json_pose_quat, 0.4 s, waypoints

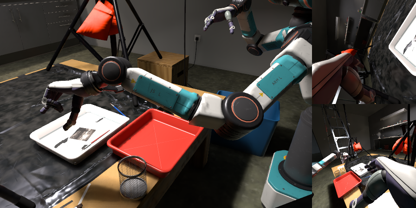R 480 -19 368, -27 72 -64, 83 51 22, 93, tips 15 -10 122, 21 103 119, 4 105 123, -13 105 119, -28 101 98. L 675 718 227, 21 56 -80, -95 -6 -30, 45, tips 15 -4 122, 15 -91 122, 6 -37 87, -9 -31 79, -18 -32 71. Camera 158 1019 558, 47 -74 -48, -85 -53 0
{"right": {"position": [0.480, -0.019, 0.368], "rotation": [0.310, -0.402, -0.810, -0.292], "gripper": 0.093, "thumb": [0.015, -0.010, 0.122], "index": [0.021, 0.103, 0.119], "middle": [0.004, 0.105, 0.123], "ring": [-0.013, 0.105, 0.119], "little": [-0.028, 0.101, 0.098]}, "left": {"position": [0.675, 0.718, 0.227], "rotation": [0.298, -0.721, 0.616, 0.109], "gripper": 0.045, "thumb": [0.015, -0.004, 0.122], "index": [0.015, -0.091, 0.122], "middle": [0.006, -0.037, 0.087], "ring": [-0.009, -0.031, 0.079], "little": [-0.018, -0.032, 0.071]}}

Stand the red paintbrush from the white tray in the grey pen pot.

{"right": {"rotation": [0.311, -0.401, -0.811, -0.292]}, "left": {"position": [0.719, 0.648, 0.150], "rotation": [0.128, -0.732, 0.667, 0.057], "thumb": [0.015, -0.004, 0.121], "middle": [0.007, -0.036, 0.086], "ring": [-0.009, -0.031, 0.078]}}
